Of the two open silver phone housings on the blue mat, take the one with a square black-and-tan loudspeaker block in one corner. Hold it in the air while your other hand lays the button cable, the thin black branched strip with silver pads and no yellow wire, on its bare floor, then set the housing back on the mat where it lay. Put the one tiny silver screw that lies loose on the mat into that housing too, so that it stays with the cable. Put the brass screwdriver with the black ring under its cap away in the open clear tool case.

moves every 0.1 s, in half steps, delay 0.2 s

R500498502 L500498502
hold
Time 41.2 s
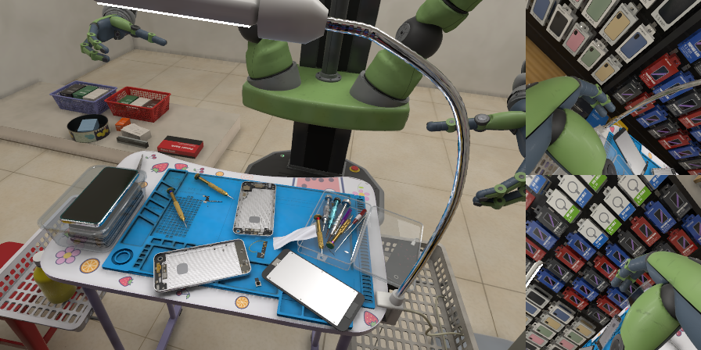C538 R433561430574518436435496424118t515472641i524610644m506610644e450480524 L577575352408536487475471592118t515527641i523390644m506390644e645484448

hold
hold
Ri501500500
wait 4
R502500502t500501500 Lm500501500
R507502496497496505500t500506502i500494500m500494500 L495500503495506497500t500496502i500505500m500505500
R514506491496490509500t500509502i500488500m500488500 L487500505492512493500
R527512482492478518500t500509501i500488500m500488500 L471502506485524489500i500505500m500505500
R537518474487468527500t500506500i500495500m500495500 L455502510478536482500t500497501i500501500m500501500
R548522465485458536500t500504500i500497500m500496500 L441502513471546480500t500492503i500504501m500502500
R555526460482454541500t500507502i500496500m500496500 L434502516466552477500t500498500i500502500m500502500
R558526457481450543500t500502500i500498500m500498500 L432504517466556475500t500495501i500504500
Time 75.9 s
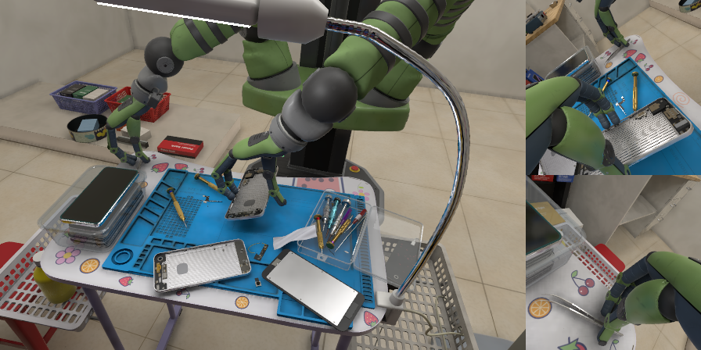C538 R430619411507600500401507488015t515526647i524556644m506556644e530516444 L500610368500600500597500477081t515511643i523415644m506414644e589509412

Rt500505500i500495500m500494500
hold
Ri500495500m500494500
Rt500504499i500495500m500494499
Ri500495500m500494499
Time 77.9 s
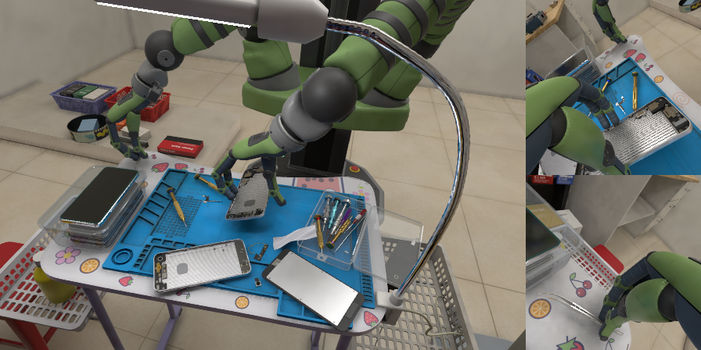C538 R431614411507600501401507487001t515531646i524548643m507547644e534514447 L500610368500600500597500477081t515510644i523415644m506414644e589509412

R549456471517472513500
R551470460521464514500e558530514
R552482456524460517500
R553486452526456517500
R553488452526456517500
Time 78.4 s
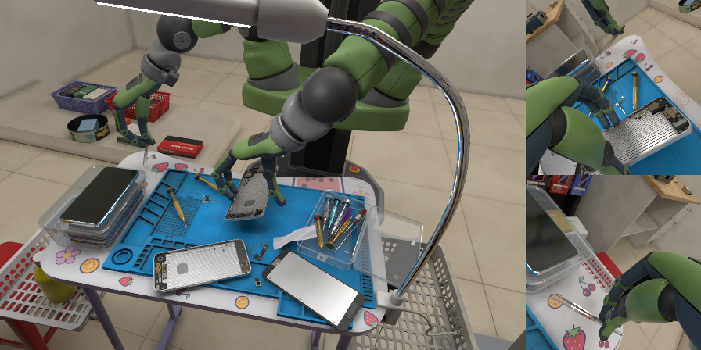C538 R439605407500600510404502474001t515531646i524548643m507547644e545517451 L500610368500600500597500477081t514510644i523415644m506414644e589510412

R555488451526456517500
R553490452524456517500
R555490451524456517500
R554490454524456517500
R554492454524458517500
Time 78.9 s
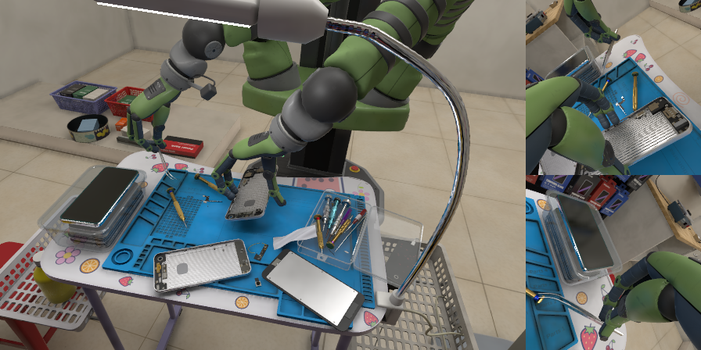C538 R448603399484596524415499448001t515531646i524548643m507547644e553522454 L500610368500600500597500477081t514510644i523415644m506414644e589510412

R548500459521464514500
R543508462517470511500
R534520468512480508500
R529528473e515534493
R521528481e512534491
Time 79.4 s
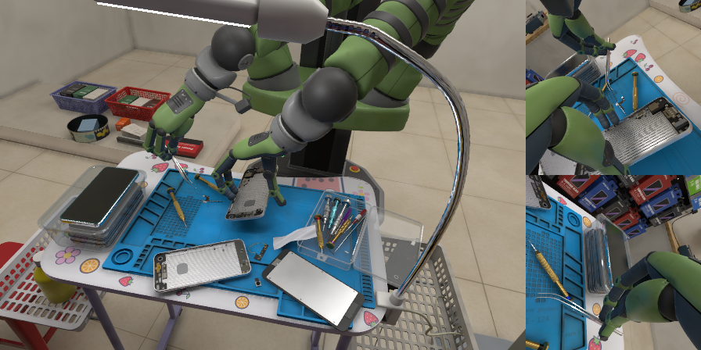C538 R456602391468589531430500429001t515531646i524548643m507547644e558526456 L500610368500600500597500477081t514510644i523415644m506414644e589510412

R514522489500498500500e509526492
R509514494e505516495
Re501508496
L500498502
Lt501496501m500504499
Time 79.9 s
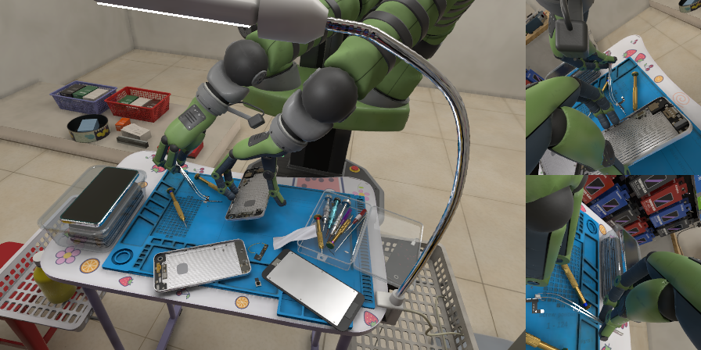C538 R460606388465588532433500426001t515531646i524548643m507547644e560530455 L500610368500600500597500477081t514510644i523415644m506414644e589509412

hold
hold
R501500504
R501504506
R504508507
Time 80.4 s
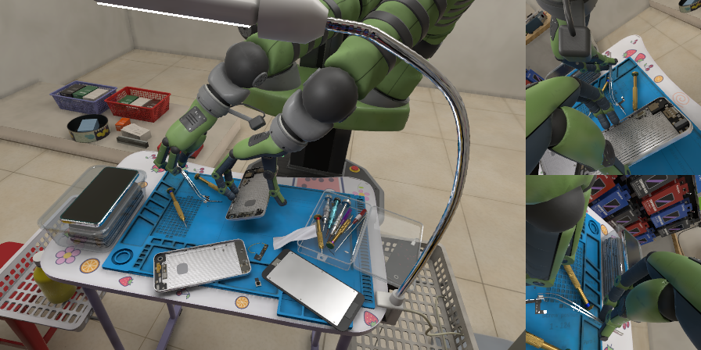C538 R460607388466588532433500426001t515531646i524548643m507547644e560530454 L500610368500600500597500477081t515511643i523415644m506414644e589509412

R504512509
R504512507
R501510506
hold
hold
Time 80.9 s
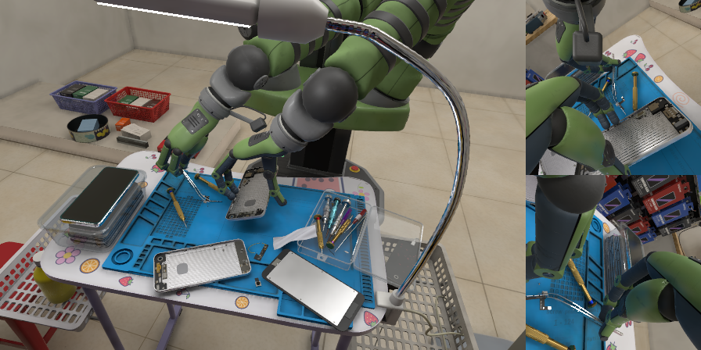C538 R460609389465588532433500426001t515531646i524548643m507547644e561531455 L500610368500600500597500477081t515511643i523415644m506414644e589509412

hold
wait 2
Rt501505500
Rt502509499i499497499m499496498
Rt502510499
Rm500495498
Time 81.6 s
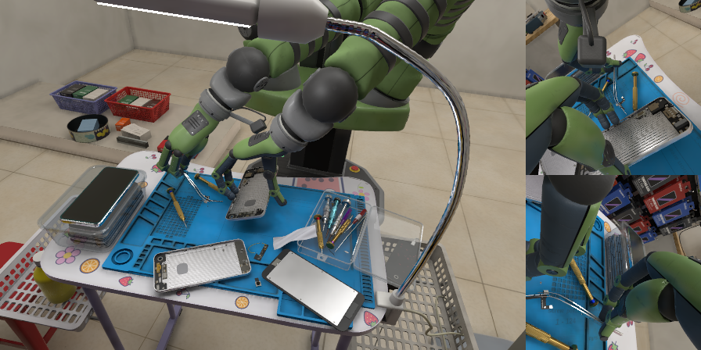C538 R460609389466588532433500426001t515532646i524548643m507547644e561531455 L500610368500600500597500477081t515511643i523415644m506414644e589509412

Rt500508500i499495499
hold
hold
hold
hold
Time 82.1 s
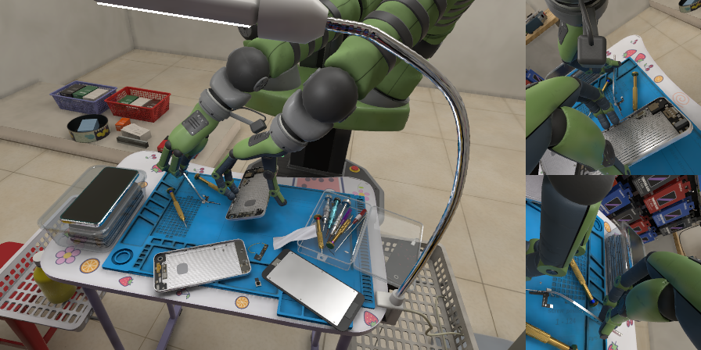C538 R460609389466588532433500426000t515533646i524547644m507546644e561531455 L500610368500600500597500477081t515511643i523415644m506414644e589509412

R500494502
R500490502
R500484502
R500482502
R500482502
R500484502
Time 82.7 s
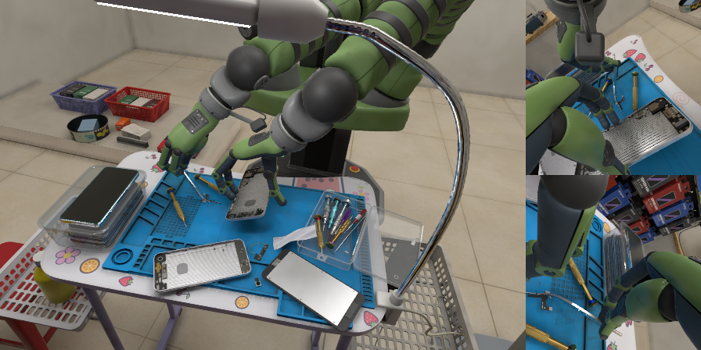C538 R460608389466588532433500426000t515533646i524547644m507546644e561530455 L500610368500600500597500477081t515511643i523415644m506414644e589509412

hold
R498492502
hold
hold
hold
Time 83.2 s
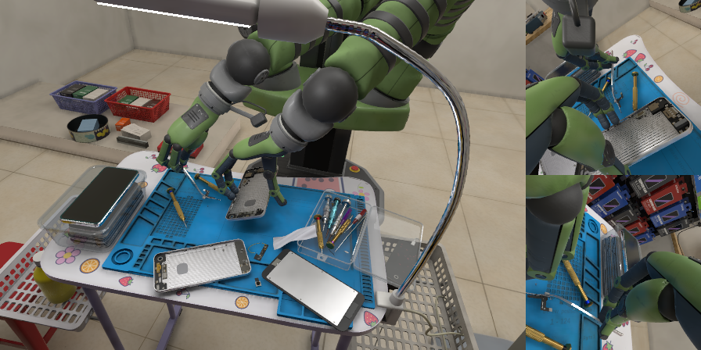C538 R460606389466588532433500426000t515533646i524547644m507546644e561529456 L500610368500600500597500477081t515511643i523415644m506414644e589509412

hold
R500498500
R500494502 L500498502500500502500
R501484506 L500498502501498504500
R501468512 L503498503502498508500
R500448520 L503498503501496512500
R502432528 L505500505501494516500
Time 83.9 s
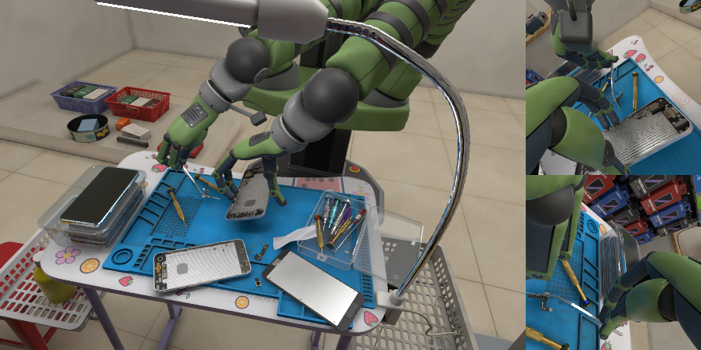C538 R460604390466588532433500426000t515533646i524547644m507546644e561528456 L500610368498600500597502477081t515511643i523415644m506414644e590510412

R505422534500502500500 L507500505502492520500
R513424534500508500500 L506500507505492522500
R529436531498516498500 L507500505503492522500t499495502i500504500
R547456527495528497500e541534522 L507500505503492522500
R564474523493538497500 L507500505503492522500
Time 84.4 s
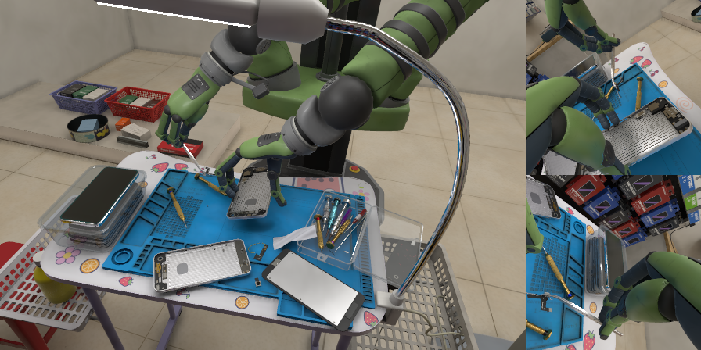C538 R462592395467589532431500428000t515533646i524547644m507546644e563522462 L500610369487599502597513482081t515511644i523415644m506414644e598511409

R576490521491548496500 L507500505503490524500
R584498519491552496500 L508502507505490523500
R586502520491554494500 L506502507505490523500
R586502520491554494500 L506502507505492522500
R584504519491552494500 L505500505502494518500
